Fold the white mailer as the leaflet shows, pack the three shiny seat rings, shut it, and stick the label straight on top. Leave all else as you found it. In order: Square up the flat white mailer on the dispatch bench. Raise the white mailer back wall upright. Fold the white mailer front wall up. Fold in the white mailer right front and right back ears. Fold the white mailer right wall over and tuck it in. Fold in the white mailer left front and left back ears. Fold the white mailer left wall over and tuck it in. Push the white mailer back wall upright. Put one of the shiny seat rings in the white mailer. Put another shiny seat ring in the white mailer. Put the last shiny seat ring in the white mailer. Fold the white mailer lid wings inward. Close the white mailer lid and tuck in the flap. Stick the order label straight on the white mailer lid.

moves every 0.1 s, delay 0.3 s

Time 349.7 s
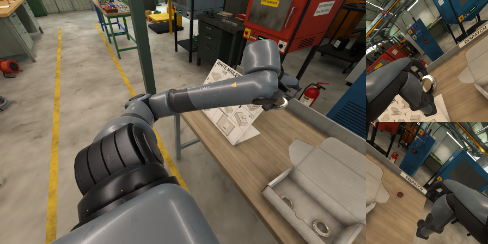C545 R646580233518598510584479550040t517508616i527584618m506544575r487540567e588573137 L578581350518598511416521450030t517486611i527423610m506455563r486457556e469583344 E560545

hold
hold
R500499500500501500500
hold
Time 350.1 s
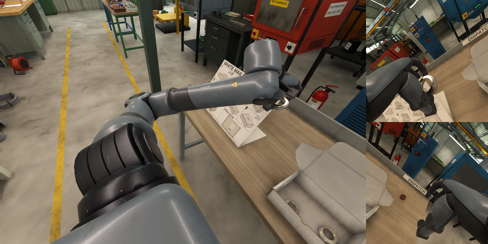C545 R646580233518598510584479550040t517508616i527584618m506544575r487540567e587573136 L578581350518598511416521450030t517486611i527423610m506455563r486457556e469581345 E560545

hold
hold
E497501
E480502
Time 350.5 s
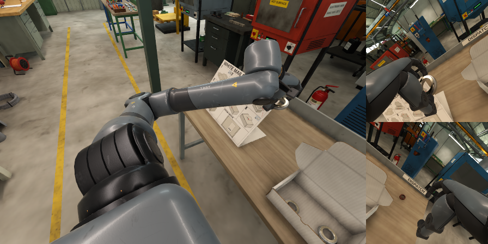C545 R646580233518598510585479549040t517508616i527584618m506544575r487540567e588573137 L578581350518598511416521450030t517486611i527423610m506455563r486457556e469581345 E560545

E450504
E416507
E386510
E365511
E358512
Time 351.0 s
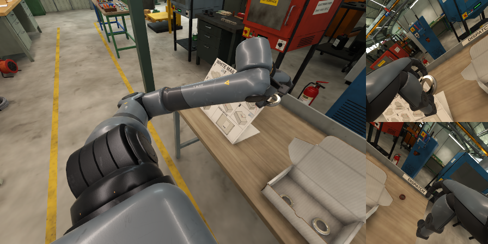C545 R645579243517598512581479555040t517508616i527584618m506544575r487540567e594573143 L569580355517598512420521444030t517486611i527423610m506455563r486457556e461581342 E556545

E365511
E385510
E415507
hold
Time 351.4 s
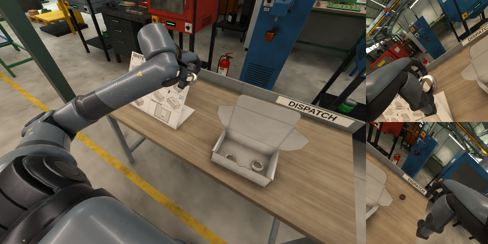C548 R618578314509598519542479588040t517508616i527584618m506544575r487540567e624572202 L496579372509598519458521412030t517486611i527423610m506455563r486457556e408580307 E526548

hold
hold
hold
hold
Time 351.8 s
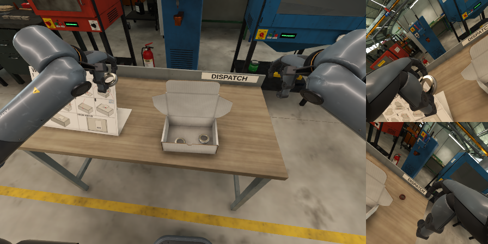C550 R571578355500598521502479598040t517508616i527584618m506544575r487540567e623571256 L436579357500598521499521402030t517486611i527423610m506455563r486457556e384580261 E501550

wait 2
L517513498499500500500
L534527497497500500500
L542532497496501500500
L543532497496501500500
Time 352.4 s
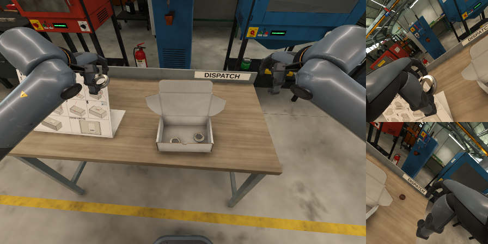C550 R569578356500598521500479598040t517508616i527584618m506544575r487540567e623571257 L434579356500598521500521402030t517486611i527423610m506455563r486457556e384580260 E500550

L542532496497501500500
L541532496497500500500
L540532496496500499500
L541532496496501499500
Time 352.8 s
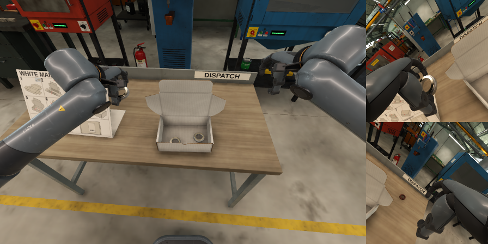C550 R569578356500598521500479598040t517508616i527584618m506544575r487540567e623571257 L450591355500599516500516401030t517486611i527423610m506455563r486457556e389584266 E500550

L541532496497501500500
L541532496497501500500
L540532496497501500500
L540532496496500500500
